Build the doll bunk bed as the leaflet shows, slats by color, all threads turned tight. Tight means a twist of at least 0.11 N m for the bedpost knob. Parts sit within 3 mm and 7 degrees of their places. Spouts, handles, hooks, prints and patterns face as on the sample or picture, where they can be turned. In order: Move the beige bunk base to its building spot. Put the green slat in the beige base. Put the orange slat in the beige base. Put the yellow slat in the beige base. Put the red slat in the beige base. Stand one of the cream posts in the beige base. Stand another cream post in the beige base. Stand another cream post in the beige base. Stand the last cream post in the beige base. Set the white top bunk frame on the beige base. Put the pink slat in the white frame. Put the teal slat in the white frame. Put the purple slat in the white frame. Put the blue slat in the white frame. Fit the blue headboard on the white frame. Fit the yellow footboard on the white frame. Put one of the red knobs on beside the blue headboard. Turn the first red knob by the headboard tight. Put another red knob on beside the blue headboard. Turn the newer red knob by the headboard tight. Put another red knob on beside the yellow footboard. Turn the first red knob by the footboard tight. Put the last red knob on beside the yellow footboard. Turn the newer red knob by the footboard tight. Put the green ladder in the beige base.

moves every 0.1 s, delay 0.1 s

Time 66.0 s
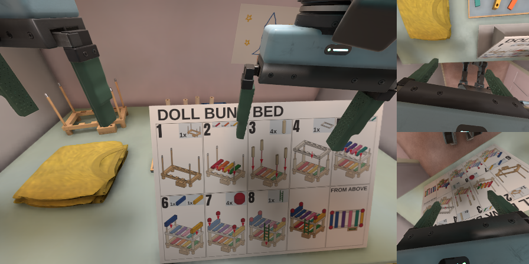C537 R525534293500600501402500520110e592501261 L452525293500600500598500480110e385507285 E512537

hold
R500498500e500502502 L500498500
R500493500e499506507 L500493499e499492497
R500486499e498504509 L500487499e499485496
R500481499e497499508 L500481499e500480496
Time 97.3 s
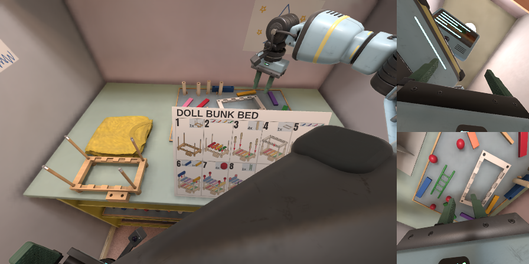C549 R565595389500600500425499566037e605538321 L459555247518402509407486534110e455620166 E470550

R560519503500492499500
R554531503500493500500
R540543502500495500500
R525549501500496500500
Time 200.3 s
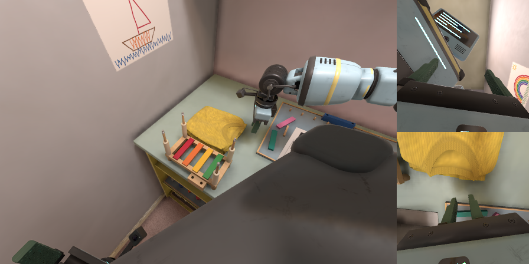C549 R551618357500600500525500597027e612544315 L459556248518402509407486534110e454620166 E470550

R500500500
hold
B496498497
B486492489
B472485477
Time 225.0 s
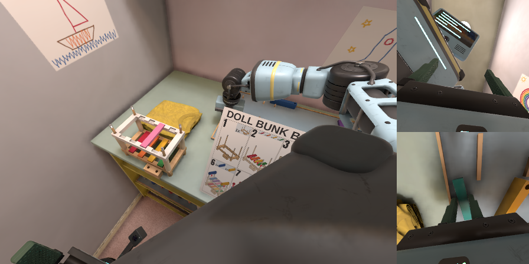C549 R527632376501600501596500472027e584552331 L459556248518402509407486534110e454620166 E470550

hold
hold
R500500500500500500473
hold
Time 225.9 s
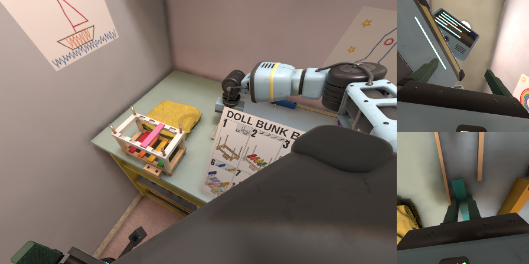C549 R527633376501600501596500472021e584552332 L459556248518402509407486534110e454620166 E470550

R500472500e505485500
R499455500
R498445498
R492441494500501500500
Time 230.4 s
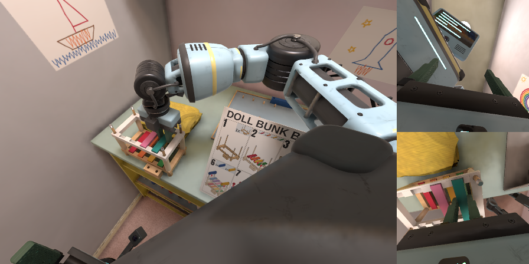C549 R467603332499600501590501456031e544541337 L459556248518402509407486534110e455620166 E470550

hold
hold
hold
R500486500
R501469500
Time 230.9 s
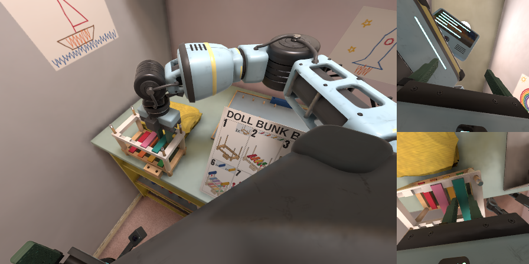C549 R467601332499600501590501456025e544540337 L459556248518402509407486534110e455620166 E470550

R505452502
R512445504500500500512
R529451510
R546467516
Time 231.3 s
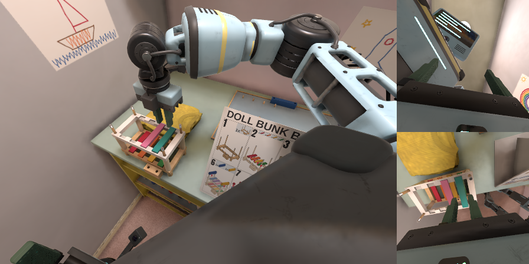C549 R473580334499600501590501456037e551530337 L459556248518402509407486534110e455620166 E470550

R557487520500499500500
R561503521e557504494
R562511521e557508490
R561513522e557508485
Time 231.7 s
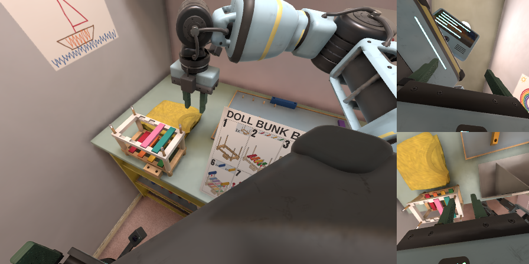C549 R499579343499600501590502457037e576531334 L459555247518402509407486534110e455620166 E470550

R562514522500499499500
R562514521
R562515520
R562513519
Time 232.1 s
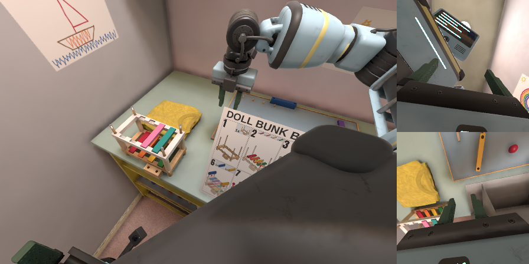C549 R526585353499600501591501458037e598536326 L459556248518402509407486534110e454620166 E470550

R563513518500499500500
R563513517
R563513516
R563513514
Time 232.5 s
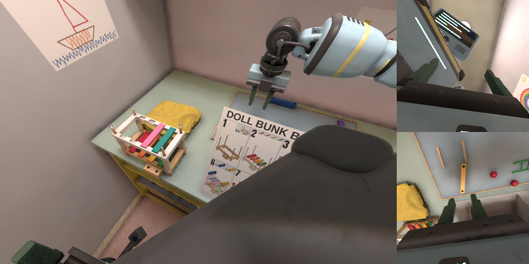C549 R553591360499600501591501459037e614540313 L459556248518402509407486534110e454620166 E470550

R564513513500499499500
R565514512
R565514511
R564513510
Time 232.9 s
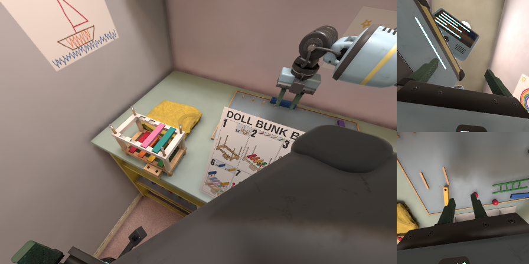C549 R581597365500600500591500459037e624541301 L459556248518402509407486534110e454620166 E470550

R564513508500499500500e512503480
R565513508e510505483 Le500502501
R566514506
R565512506
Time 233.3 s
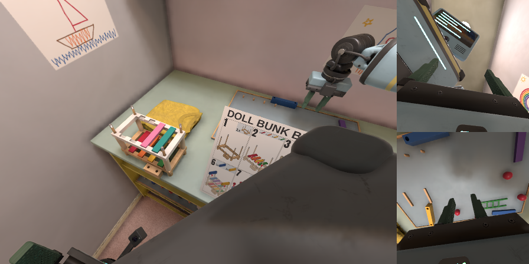C549 R609602368499600500592501460037e628542294 L459555247518402509407486534110e454620166 E470550

R565514505500499499500
R564514505
R563514505
R561514505
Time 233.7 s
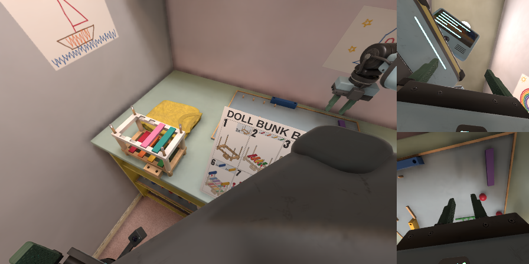C549 R638608370500600500592500461037e628542295 L459555247518402509407486534110e455620166 E470550

R551516505
R539520504
R530522504
R519524503501499499500
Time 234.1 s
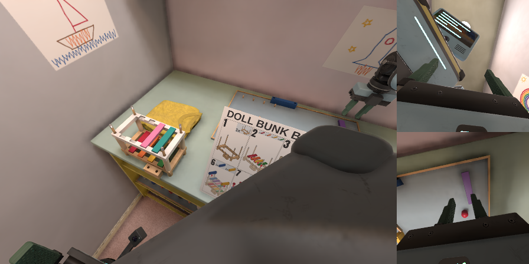C549 R657616371500600500592499461037e621544305 L459555247518402509407486534110e455620166 E470550

R508523502
R503514501
hold
R500500500
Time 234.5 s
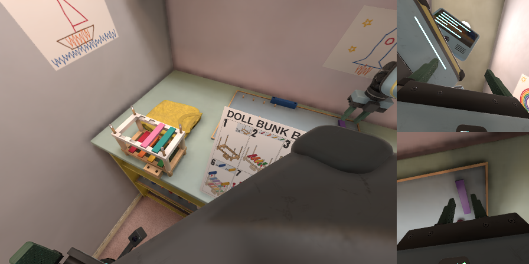C549 R659622372501600501592499462037e617548309 L459555247518402509407486534110e455620166 E470550

hold
hold
R500501500
R498506496
R495513491
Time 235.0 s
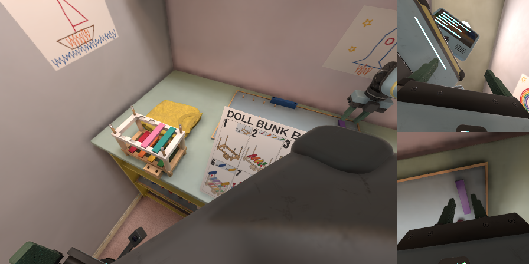C549 R659622372501600501592499462037e618547308 L459555247518402509407486534110e455620166 E470550

R495517489
R496518492
R497516496
R499512498
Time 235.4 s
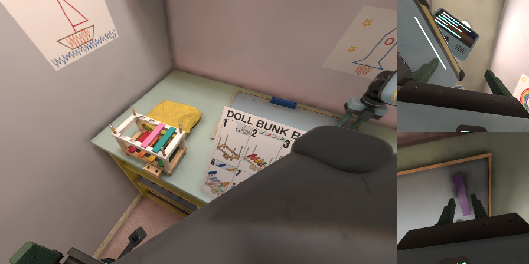C549 R657629368501600501592499462037e621547305 L459555247518402509407486534110e455620166 E470550

R500507500
R500504500
hold
hold
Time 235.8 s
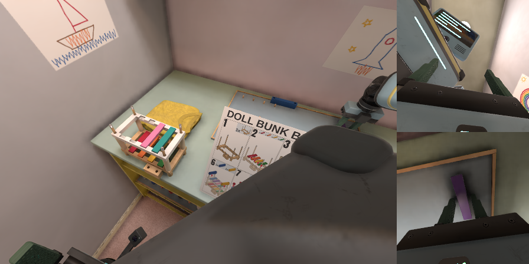C549 R657632368501600501592499462037e620548306 L459555247518402509407486534110e455620166 E470550

R500500500500500500463
hold
hold
hold
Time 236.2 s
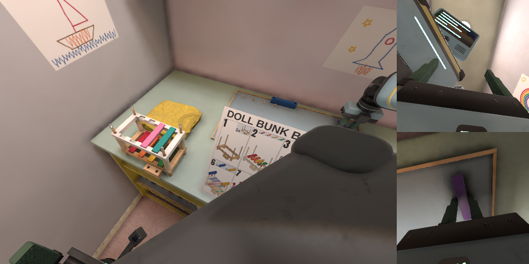C549 R657632368501600501592499462022e620548306 L459555247518402509407486534110e455620166 E470550

hold
hold
R496489500
R490479500
R474477499
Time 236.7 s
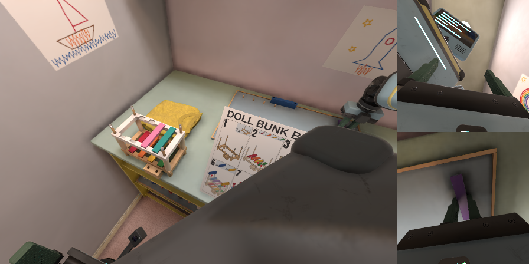C550 R655629368501600501592499462021e623545302 L459555247518402509407486534110e455620166 E470550

R458482499
R447484500500501500500
R440485500
R436484499
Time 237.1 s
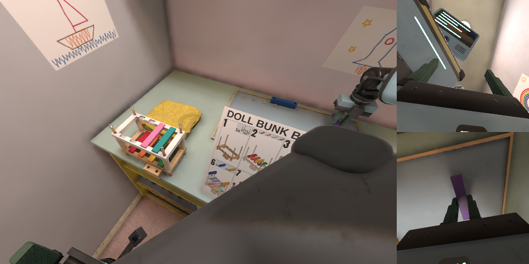C549 R637622368502600501592499461021e628541294 L459555247518402509407486534110e455620166 E470550

R436484499
R435485499
R435486499500501501500
R435485499
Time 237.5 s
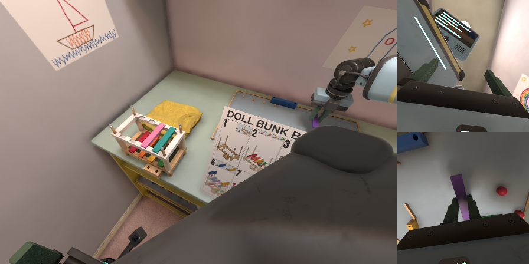C549 R609615367501600501592499461021e627540295 L459555247518402509407486534110e455620166 E470550

R436485498
R435485498
R436485497
R436484496499501500500
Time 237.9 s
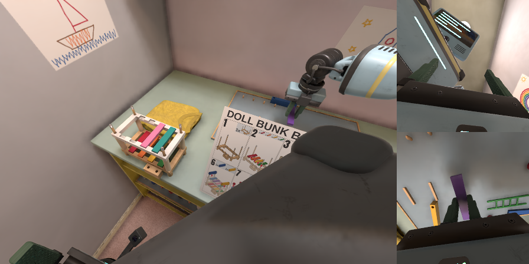C549 R581608367501600502592500460021e622542304 L459555247518402509407486534110e455620166 E470550

R436484495e477503529
R436485494e474499529
R436484493500501501500
R437485491
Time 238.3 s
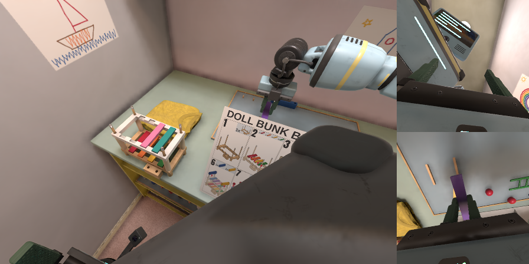C549 R553602364501600501591500459021e610543316 L459556248518402509407486534110e454620166 E470550

R437485490
R437485489
R437485488e455495527
R437484487500501500500
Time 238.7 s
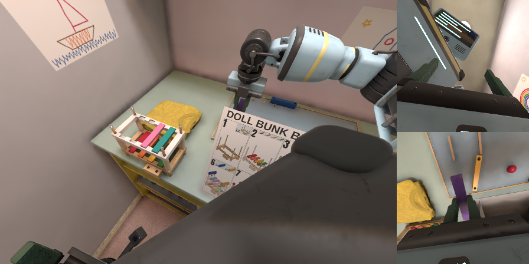C549 R526595360500600501591500458021e593543328 L459556248518402509407486534110e455620166 E470550

R438484486
R438485485
R438485485
R438484484e444490510
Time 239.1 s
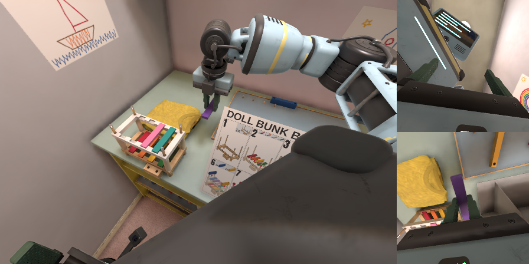C549 R499588354500600501590500457021e570540336 L459556247518402509407486534110e455620166 E470550

R438484484500501500500
R438485485
R438486484
R439493485
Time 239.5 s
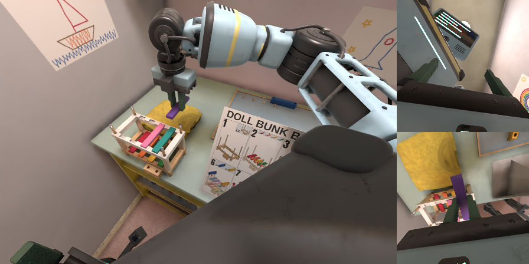C549 R472582347501600501590500457021e544536337 L459556248518402509407486534110e455620166 E470550

R440506485501501501500
R452525488
R469540492
R485544497
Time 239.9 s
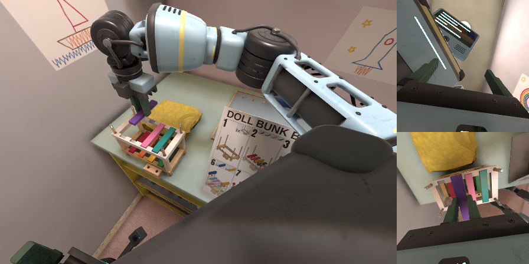C549 R449587341500600501590500456021e524540332 L459556248518402509407486534110e455620166 E470550

R495537499
R499523500
R500510500
hold
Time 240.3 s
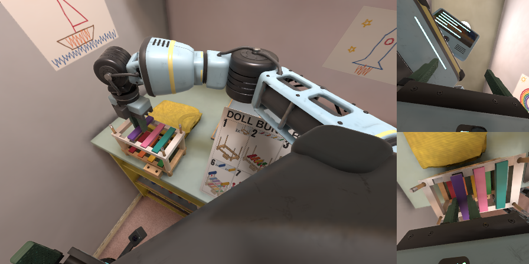C549 R446600340500600502590501456021e523545331 L459556248518402509407486534110e454620166 E470550

hold
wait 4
R501500501
R502501501
R502503500500499500500
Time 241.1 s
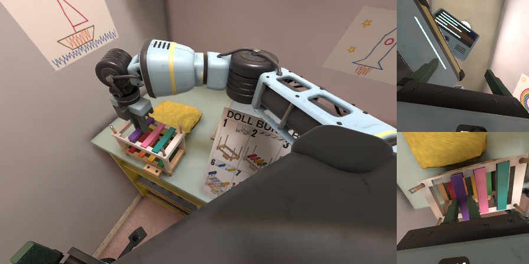C549 R447600340500600502590501456021e523546331 L459556248518402509407486534110e454620166 E470550

R501504500
R500505500
R500505500
R500505500
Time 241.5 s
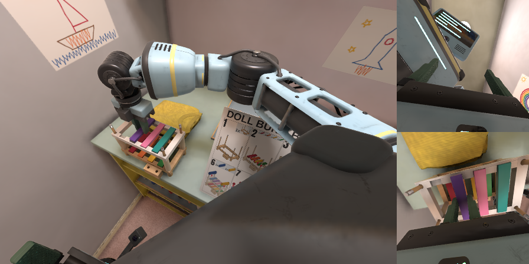C549 R447602340500600502590501457021e523546331 L459556248518402509407486534110e454620166 E470550

R500499500
R500498500
hold
hold
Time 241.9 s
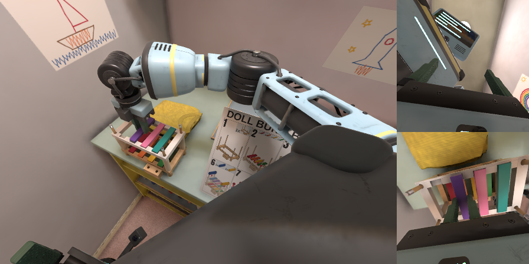C549 R447602340500600502590501457021e523546331 L459556248518402509407486534110e454620166 E470550

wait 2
R500500500499500500500
R500499499497501501500
R500500499497501501500
R500503500498500501500
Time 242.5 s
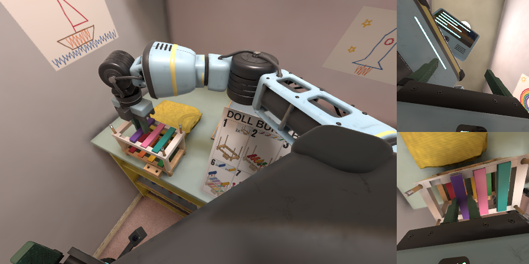C549 R447602340499600499590500456021e524547332 L459556248518402509407486534110e454620166 E470550

R500505500
R500500500500500500500
hold
hold
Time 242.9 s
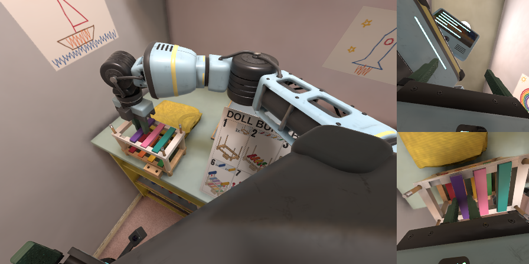C549 R447602340499600498590501456021e524547332 L459556248518402509407486534110e455620166 E470550

hold
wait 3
R500500500499500500500
R500500500498500501500
R499500499
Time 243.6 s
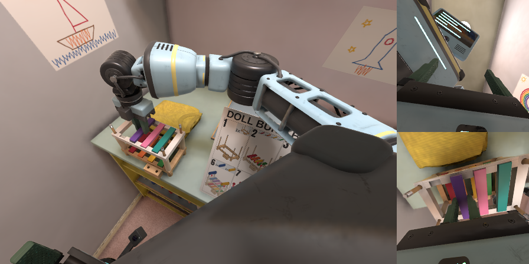C549 R447602340498600497590500456021e524547332 L459556248518402509407486534110e454620166 E470550

R499500498
R499500499
hold
hold
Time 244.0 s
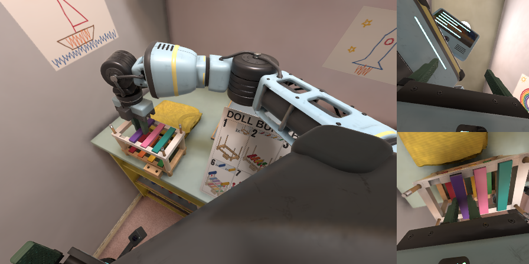C549 R447602340498600497590500456021e524547332 L459556248518402509407486534110e454620166 E470550

R501500500
hold
hold
R500502500
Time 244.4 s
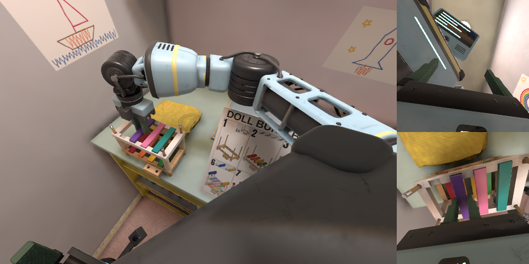C549 R447602340498600497590501456021e524547332 L459556248518402509407486534110e454620166 E470550

R500503500
R500504500
R500504500
hold
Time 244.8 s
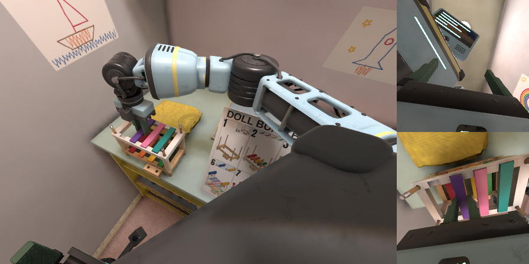C549 R447603340498600496590501456021e524548332 L459556248518402509407486534110e454620166 E470550

hold
R500500500
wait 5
R500500500500500500510
R500500500500500500509
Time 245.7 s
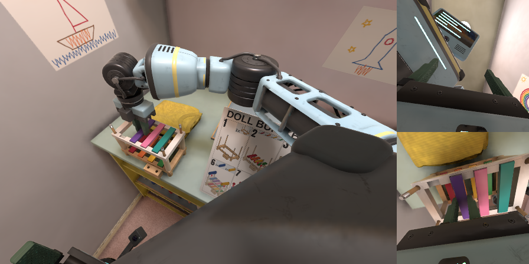C549 R447603340498600496590501456022e524548332 L459556248518402509407486534110e454620166 E470550

hold
hold
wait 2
R501489500
R504479502
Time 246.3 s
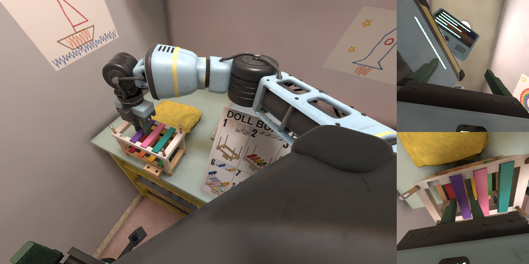C549 R447603340498600496590500456030e524547332 L459556248518402509407486534110e454620166 E470550

R514474509
R526478516
R539486524
R548497528
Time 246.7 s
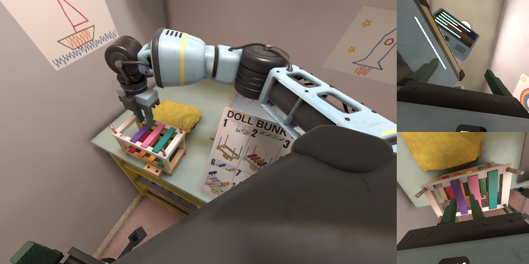C549 R455593345497600497590501456030e534543335 L459556248518402509407486534110e455620166 E470550

R552502527
R554503523
R556503517
R557502512
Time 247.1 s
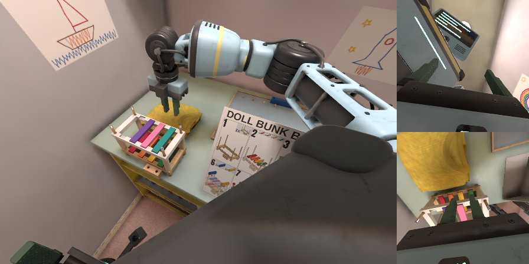C549 R477594356497600496590501456030e556544338 L459556248518402509407486534110e454620166 E470550

R558502506
R559503500
R557503495
R553502494e549496484
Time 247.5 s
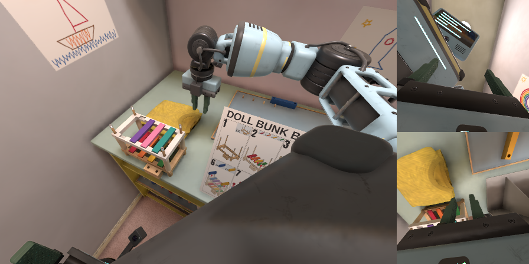C549 R503595357497600496590501456030e579545334 L459556248518402509407486534110e454620166 E470550

R541501495
R528501497
R514502498
R504500500
